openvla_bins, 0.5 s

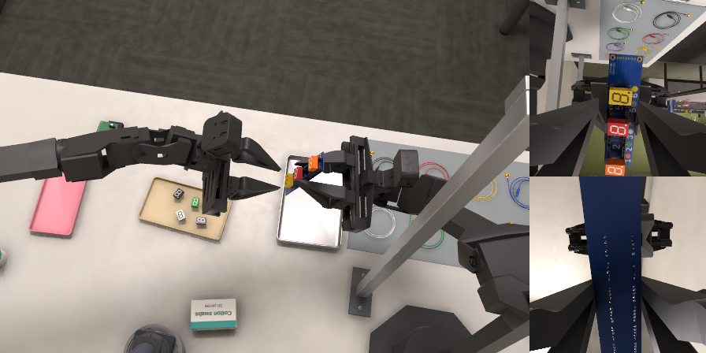R 59 -6 753, -91 -19 -36, -5 93 -37, 26. L 13 1 762, 90 21 39, 5 -92 38, 29. Camera 938, 0 -40 -92

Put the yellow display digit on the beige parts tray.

128 128 128 128 128 128 62 132 128 130 129 130 128 110
